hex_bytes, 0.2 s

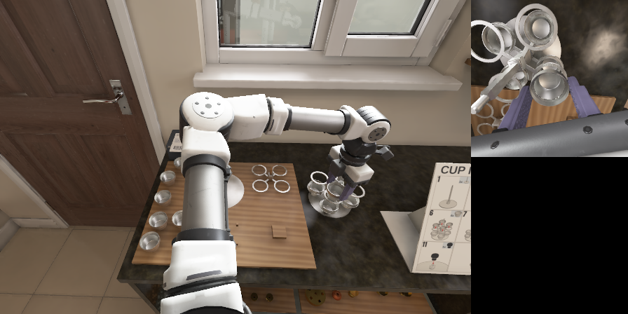R 295 510 415, 0 100 1, 29 1 -96, 53. Base. Head -15 43. Camera 635, 0 68 73, 100 0 0

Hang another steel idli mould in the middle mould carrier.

80080289A8008008009A0800800800800800
